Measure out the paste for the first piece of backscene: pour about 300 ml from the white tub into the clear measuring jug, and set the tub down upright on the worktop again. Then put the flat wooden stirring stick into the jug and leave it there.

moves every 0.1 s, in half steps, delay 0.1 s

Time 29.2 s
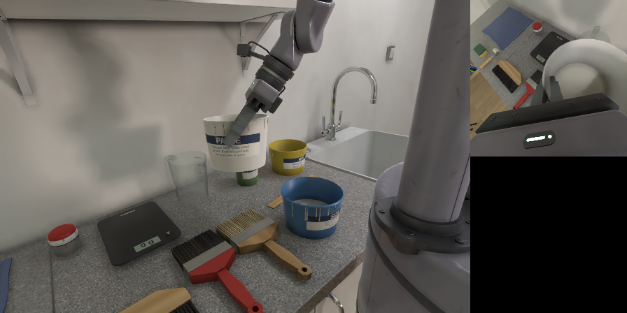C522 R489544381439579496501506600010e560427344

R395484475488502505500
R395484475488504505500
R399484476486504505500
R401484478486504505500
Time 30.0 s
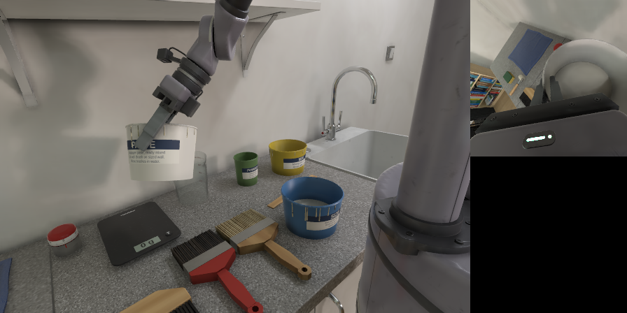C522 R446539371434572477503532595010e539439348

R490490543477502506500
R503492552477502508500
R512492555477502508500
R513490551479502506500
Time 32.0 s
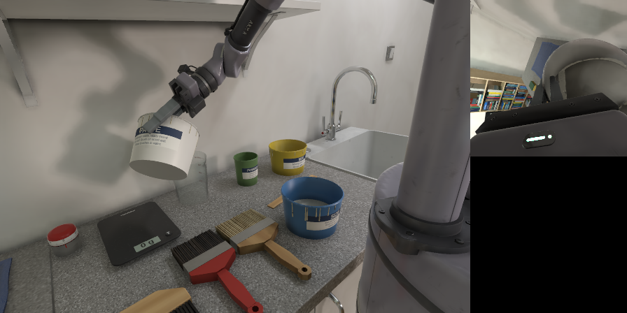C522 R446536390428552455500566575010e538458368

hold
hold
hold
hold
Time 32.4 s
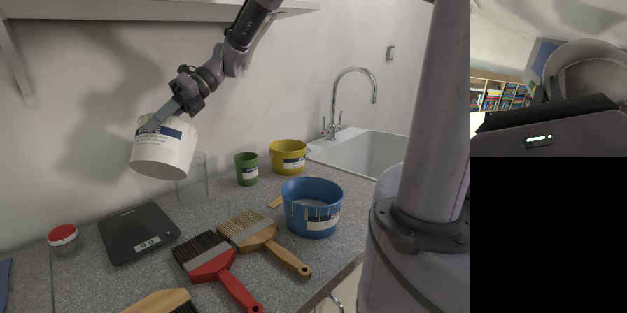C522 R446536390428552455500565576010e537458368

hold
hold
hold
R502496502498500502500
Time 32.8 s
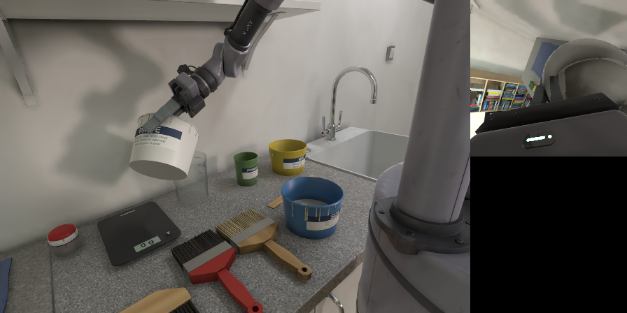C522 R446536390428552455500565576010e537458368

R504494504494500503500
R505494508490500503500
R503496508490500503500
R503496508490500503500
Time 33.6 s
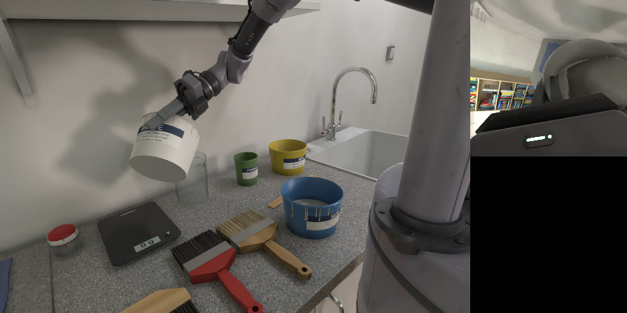C522 R447535392426543448497575566010e538464373

R503494506496500502500
R501494506496500502500
R500496504496502502500
R502496504498502502500
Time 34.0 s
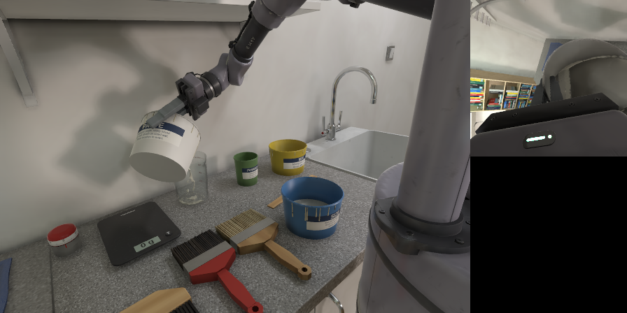C522 R447535393426540446496578563010e538467374

R504494504498500500500
R502494504496500500500
R500496504
R500496504498500500500
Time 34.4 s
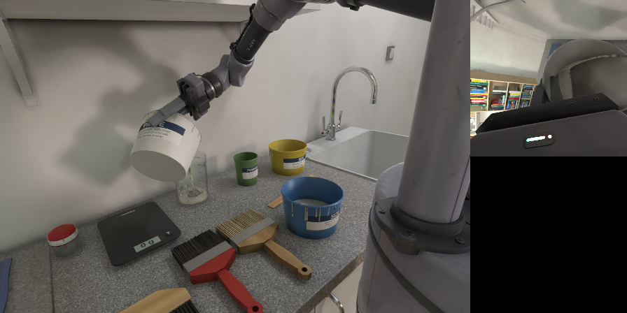C522 R447534394425538445496580560010e538468375

R502496502496500500500
R502496502496500502500
R502496504498500502500
R502496504498500502500
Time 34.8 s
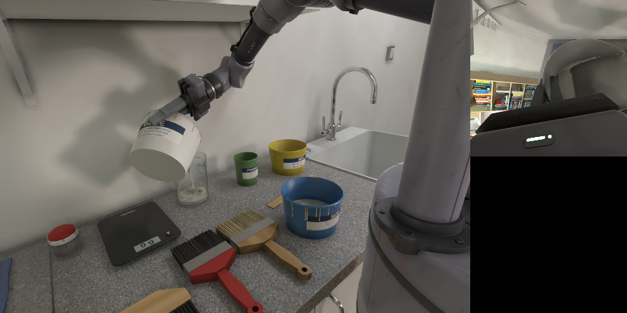C522 R447534395425536444496581558010e538469376

R500496504496500502500
R500496504496500500500
R502496504496500500500
R502496504
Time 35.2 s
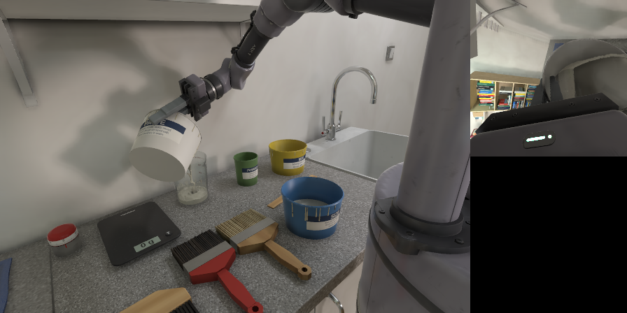C522 R448533396425534443495583556010e538471377

R502496504498500502500
R500496504496500500500
R501496506496500500500
R503496506496500502500
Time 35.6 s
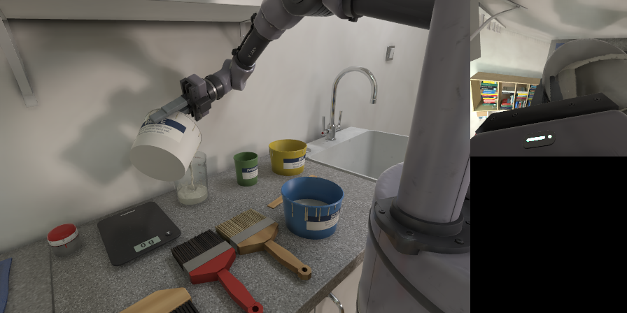C522 R448533396425532442495584553010e538473378

R502496504496500502500
R502496504496500500500
R502496504496500500500
R503496506496500502500
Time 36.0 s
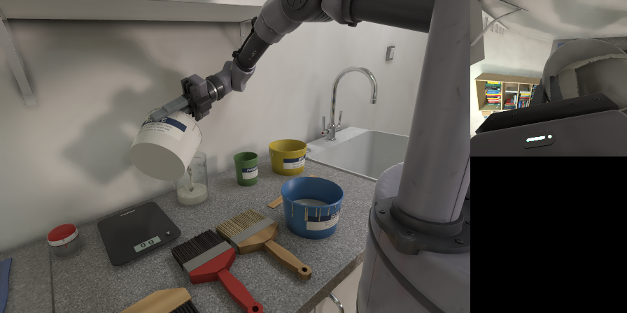C522 R448532397425529441494586551010e538475379

R501496506496500502500
R500496504496500502500
R502498504494500501500
R503496506494500501500
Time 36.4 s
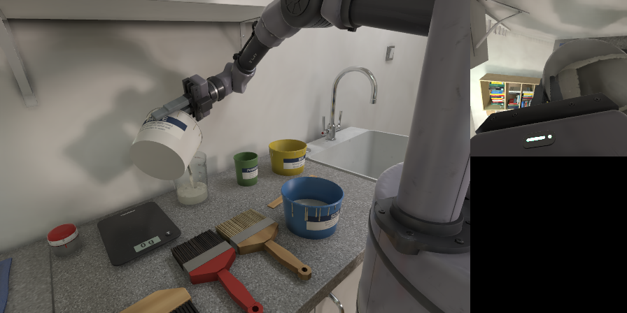C522 R448532399424526440493588548010e539477380

R501496506496500502500
R500498504496502502500
R500496504496502500500
R502498498502500500500
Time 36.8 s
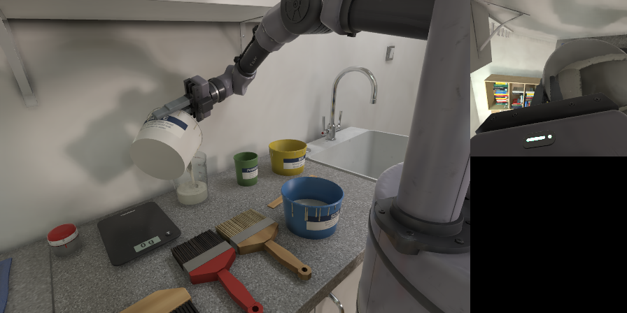C522 R448531400424523439492589544010e539480381

R499502490510500499500
R496508478518500496500
R493512471525498493500
R493514469529498491500
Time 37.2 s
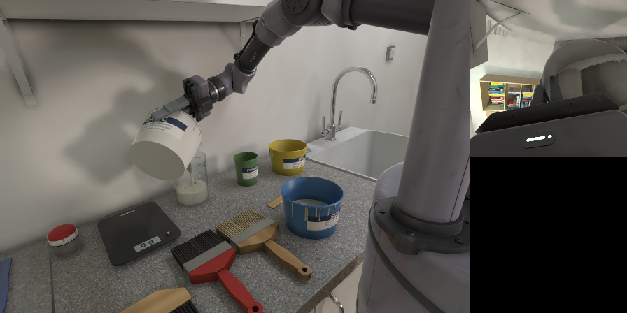C522 R448532398424528442493586551010e539475379

R495514472529500491500
R498512478523500494500
R499508486516498496500
R499502492508498497500
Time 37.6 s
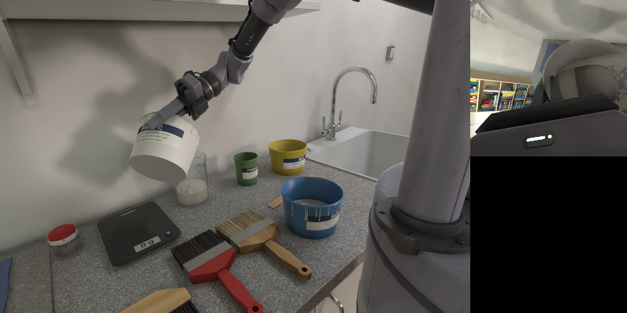C522 R447536392426545450498573568010e538463372

hold
hold
hold
R500500502
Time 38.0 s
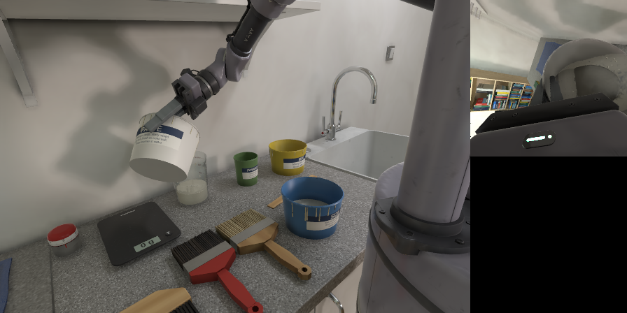C522 R447536391427547450498571570010e537461371

hold
hold
hold
hold
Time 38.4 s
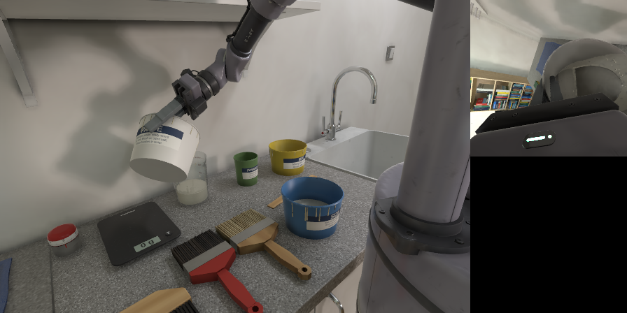C522 R447536391427547450498571570010e537462371

hold
hold
hold
hold
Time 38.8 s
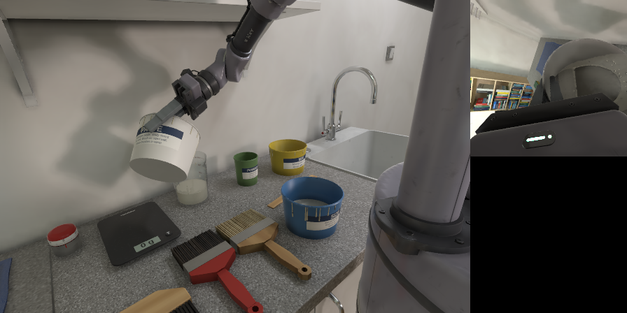C522 R447536391427547450498571570010e537462371

hold
hold
hold
R499500494504500500500
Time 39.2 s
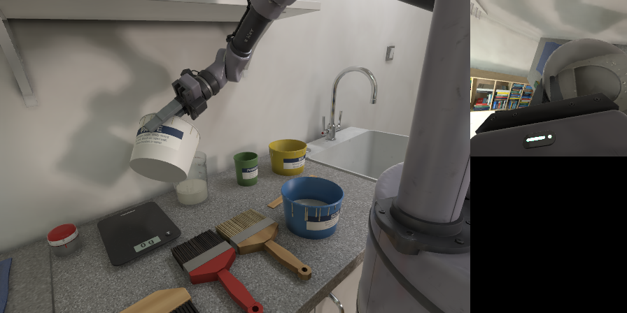C522 R447536391427547450498571570010e537462371

R497500488508500499500
R494500479512500497500
R491502469518500496500
R487504455525500493500
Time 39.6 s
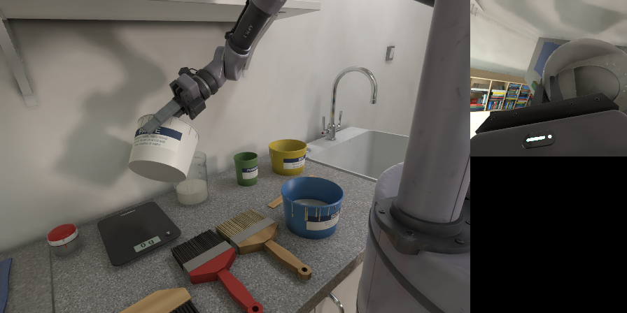C522 R446537388427551453499567574010e537458368

R486504447531500491500
R490504443533498493500
R498504446533498493500
R514504460531498493500
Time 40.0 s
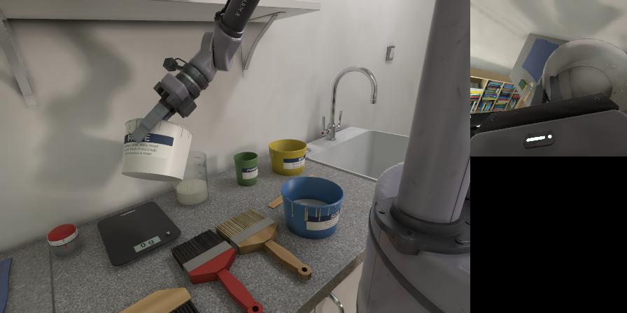C522 R443538377430563467502548587010e536447356

R534504474529498493500
R557506492525496493500
R577508506521496494500
R594508518520496496500
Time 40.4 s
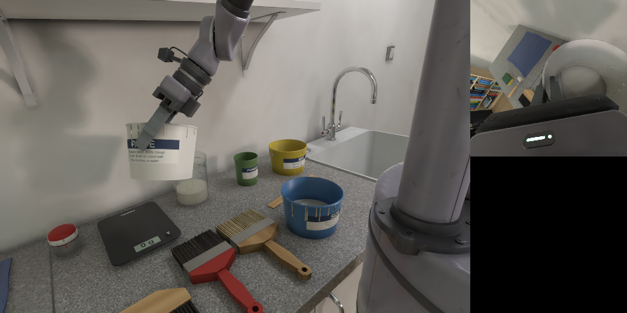C522 R450540372434573482503527596010e541437346

R605510525518494496500
R609510527517496494500
R610512529517498494500
R610510529516498494500
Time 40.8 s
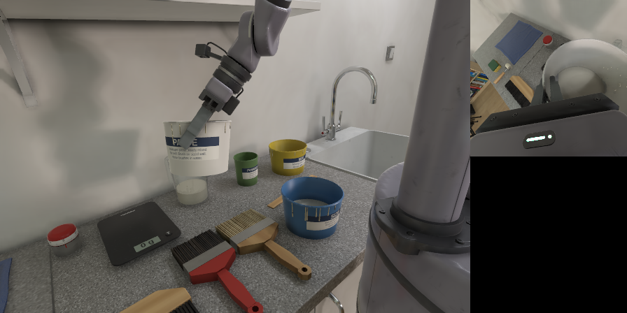C522 R472542377436576491501512599010e552430344

R610510531516498494500
R608512533516502494500
R608512533514504495500
R608512533510508495500
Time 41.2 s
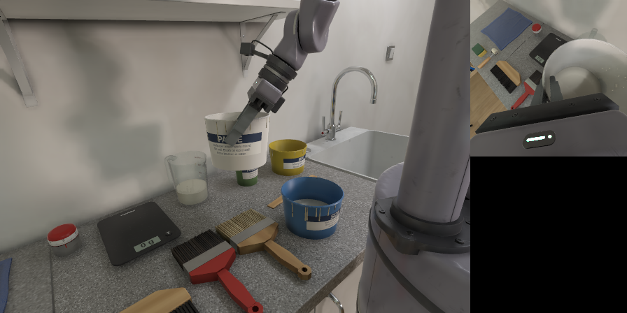C522 R496544383438579501501500600010e563426343

R608512535508512495500
R606514535506516497500
R606516535504518498500
R606516535504522498500
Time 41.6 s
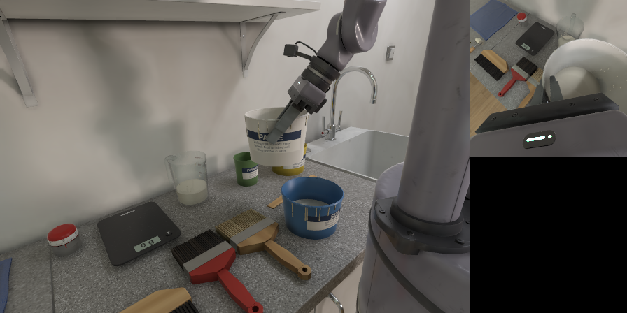C522 R520547390440580511510494599010e573424344

R606516537502526498500
R607516539502528500500
R607518539502528500500
R607518539502530500500
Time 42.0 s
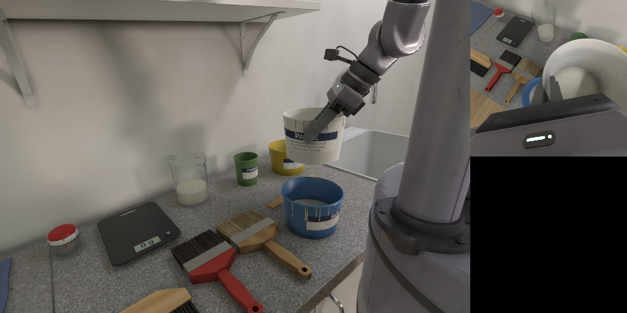C522 R543551398443579522528493596010e583425348

R607516539502530500500
R606518537502530500500
R602522534502528500500
R591530529502524500500
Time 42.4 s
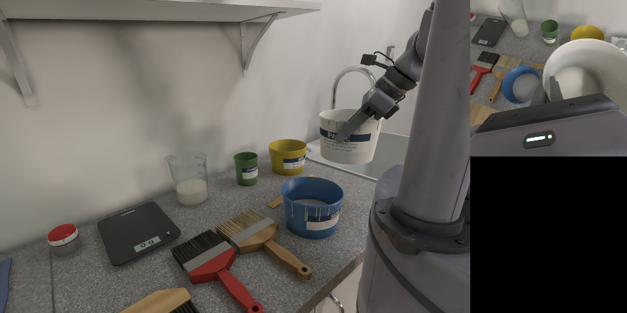C522 R567555406449579534548493587010e594428352

R577540522502522500500
R554556513502516500500
R535570504502510500500
R520578498
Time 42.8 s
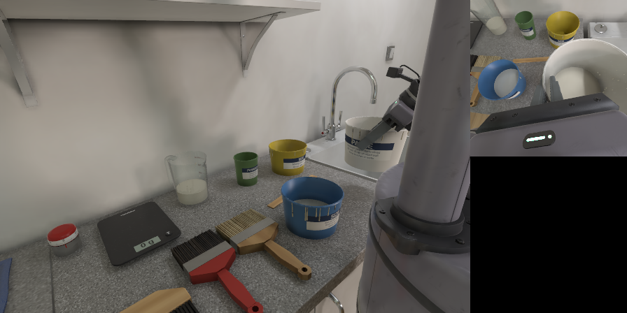C522 R583564410454578542560493579010e605435359

R509578493500504498500
R503568492
R501556494
R502538496
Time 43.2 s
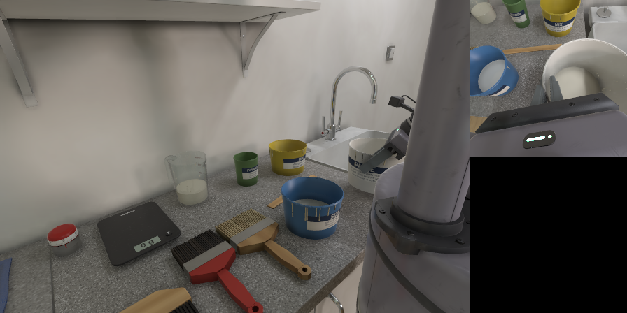C522 R585581409455578543562493578010e612449371

R502524498
R502512498
R502504500
hold
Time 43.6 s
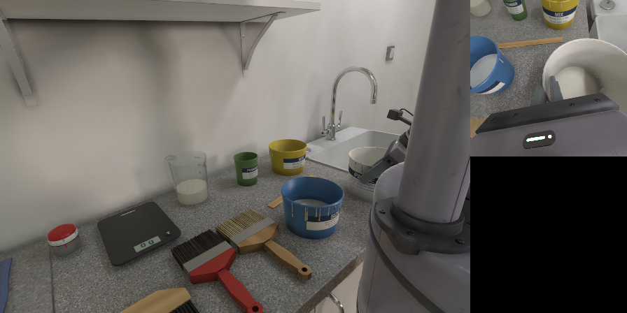C522 R585588408456579543563492578010e614454375

hold
R500498500500500500500
hold
hold
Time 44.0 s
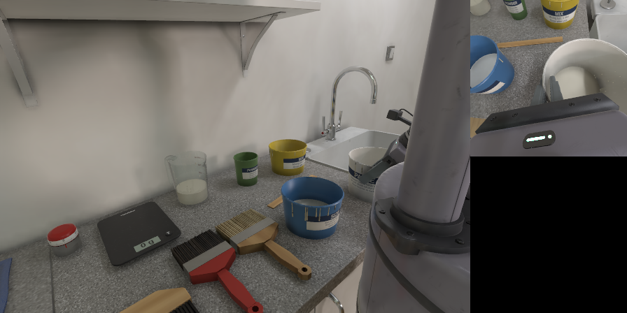C522 R585588408456579543563492578010e613454375

R500498500502500500500
R500500500502500500526
hold
hold
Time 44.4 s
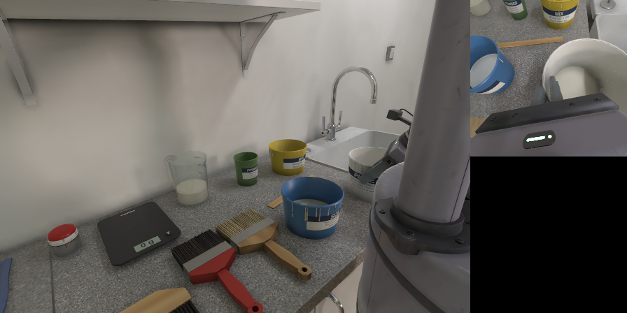C522 R585588408456579543563492577010e613454375

hold
hold
hold
R500498500500500500503
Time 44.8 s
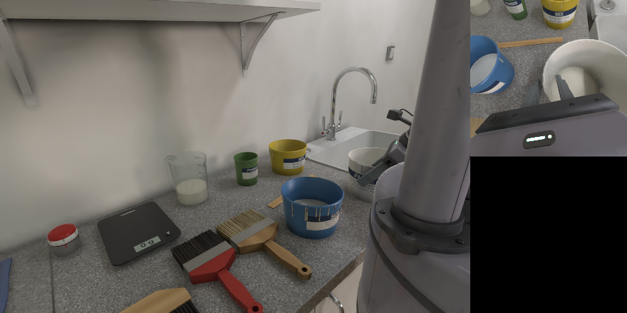C522 R585588408456579544563492578036e614454375

R502492500
R504480498500500502503
R507462493
R509446491498502500503
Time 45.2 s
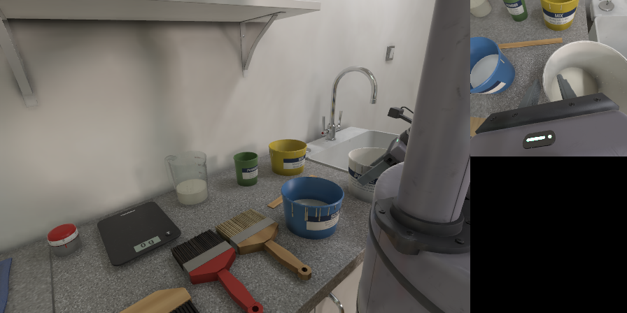C522 R586585408456579544563492578042e614452374

R507434489498502498500
R501430490496504496503
R491432495491510495500
R478438500489514493503
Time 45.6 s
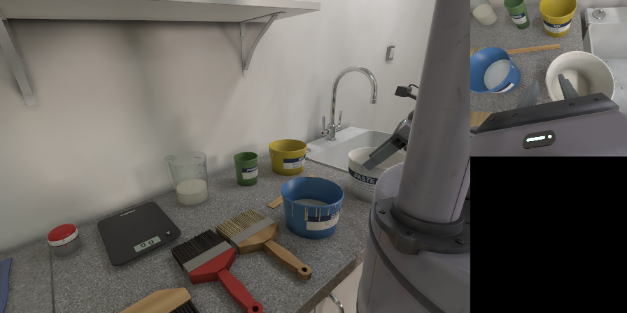C522 R587571406458580543564492576048e609439362

R464448504489518493500
R457454509489524493500
R453462509489526493500
R449468509491528493505
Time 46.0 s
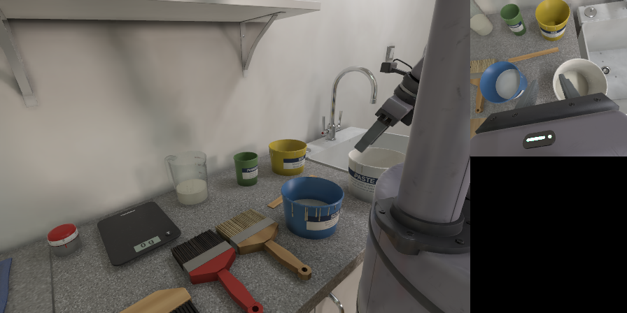C522 R581559406470586542575494566051e594427349

R447476512491530495500
R445482512492530499503
R445490512494532499500
R445498512494534499503
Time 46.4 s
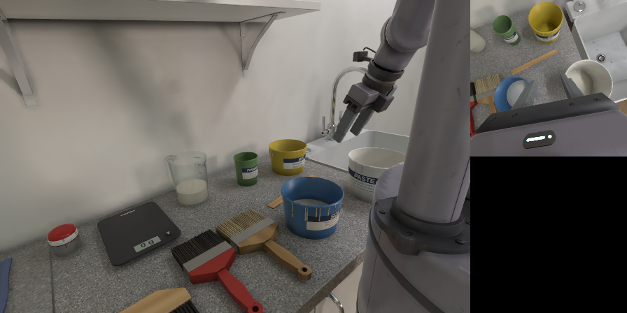C522 R569553409483589541587495548059e582423342

R441504512494534499500
R441510512496536498503
R443516512498536498500
R445522512502536498503
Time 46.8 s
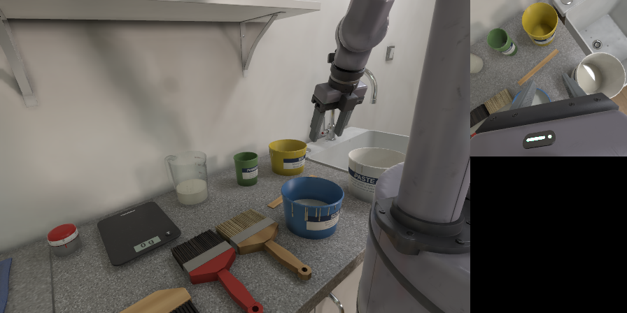C522 R556554411496592540597494523065e572424344

R449526509502538498500
R451528509502538498503
R451534511506536497500
R453538511508536497500
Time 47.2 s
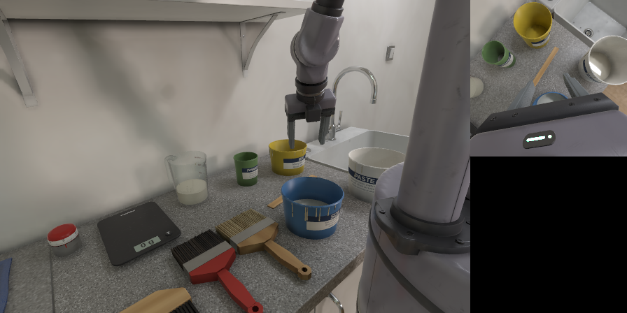C522 R544560413510591540600492494071e560430350

R457540509508536497500
R461542508510534497503
R461546508514534497500
R463548508514534497500
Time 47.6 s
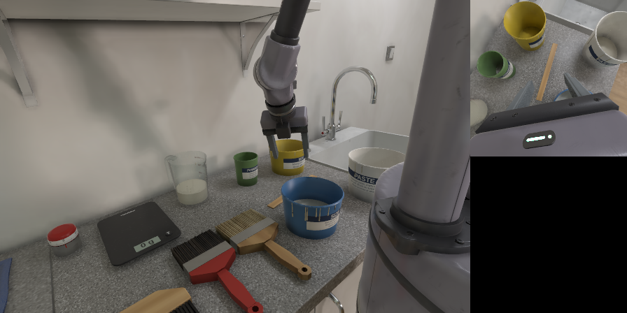C522 R535569416524588541594490467074e545441356

R465550508516532498500
R469552507518530498500
R473554507518530498500
R476558504516526500500
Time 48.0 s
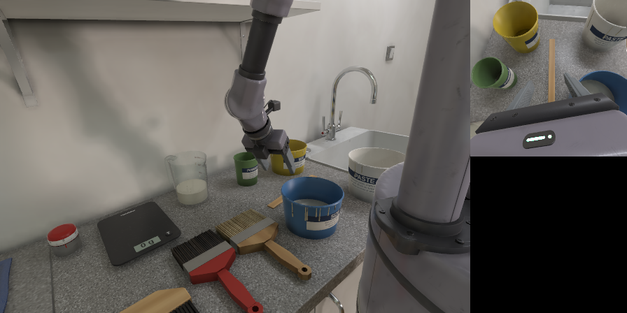C522 R527580417537582543582493443074e531455360

R482560502512518501500
R490558501510512501500
R496550498506506501500
R500540498
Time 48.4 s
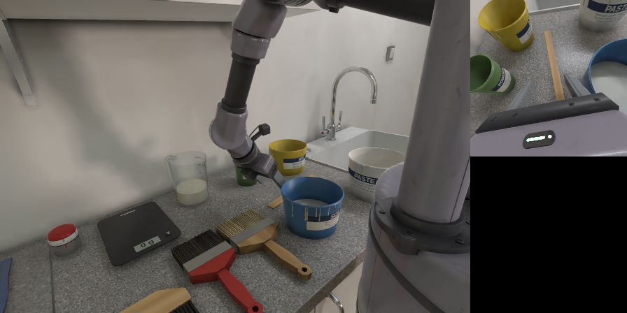C522 R523593418545578544571499430074e522471362

R502526498
R502514500500500500500
R500506500
hold
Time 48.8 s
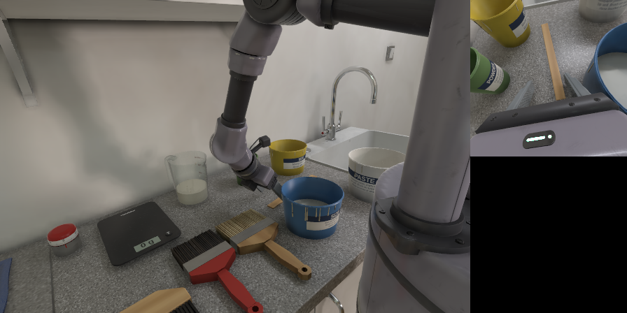C522 R523600418545577545570500429074e520476363

R500500500
hold
R500502500
R502506498
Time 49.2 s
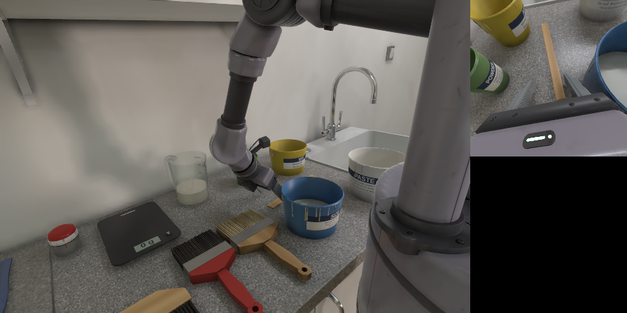C522 R523600417545577545571500429074e520477363

R502510498
R502510498
R500510498
R500510498
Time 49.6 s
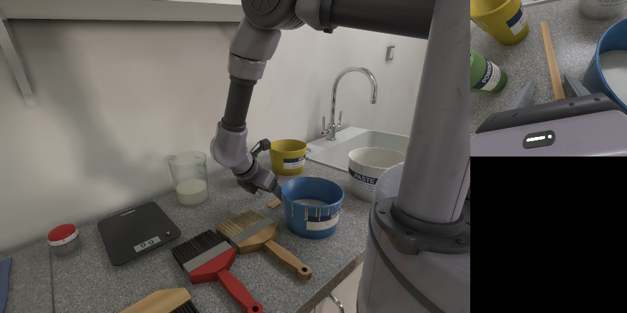C522 R523602417545577545571500429074e520478364

R500510500
R500512500
R500500500
hold
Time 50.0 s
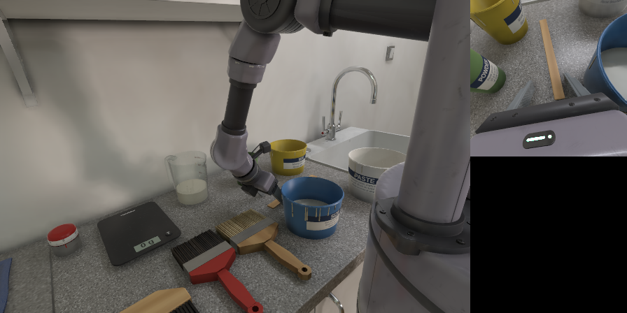C522 R523603417545577545571500429074e520479364

hold
hold
hold
hold
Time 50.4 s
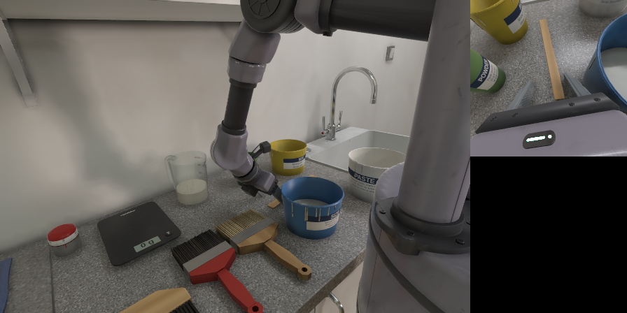C522 R523603417545577545571500429074e520479364

R500500500500500500460
R500500500500500500460
R500500500500500500460
hold
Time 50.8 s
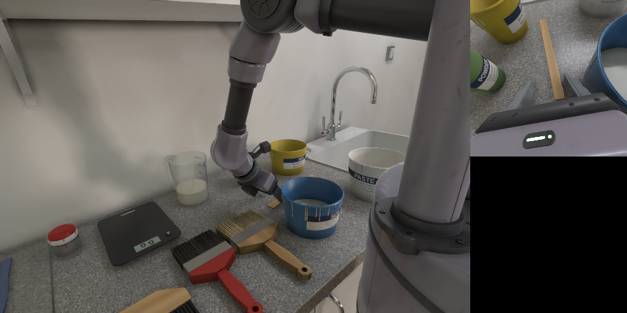C522 R523603417545577545571500429074e520479364

R500500500500500500460
R500500500500500500460
R500500500500500500466
hold
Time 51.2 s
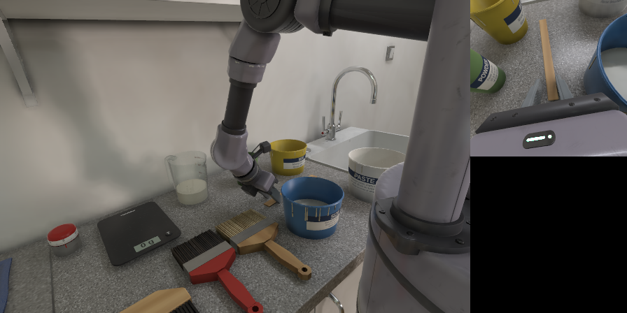C522 R523603417545577545571500429032e520479364

hold
hold
hold
R500496500
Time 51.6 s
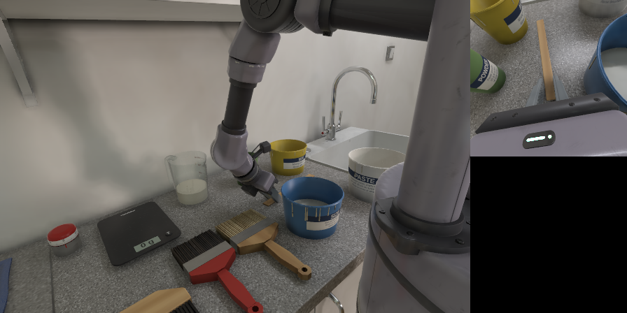C522 R523603417545577545571500429023e520479364

R500490500
R500476500
R500460500
R500442500
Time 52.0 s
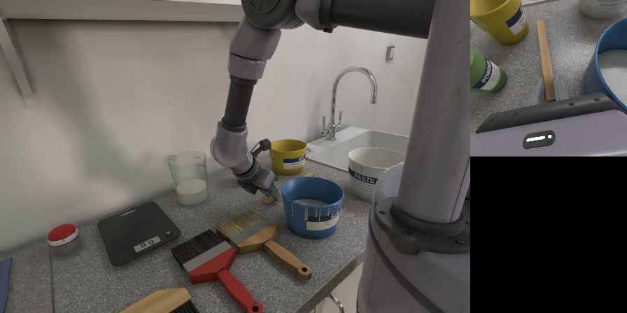C522 R523601417545577545571500429023e520477363

R500428500
R502426500
R502432500
R500450502
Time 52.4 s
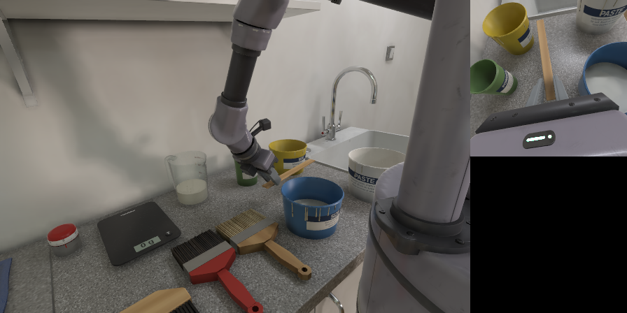C522 R523586417544578545571500429023e524464360

R500470502
R500486500
hold
hold
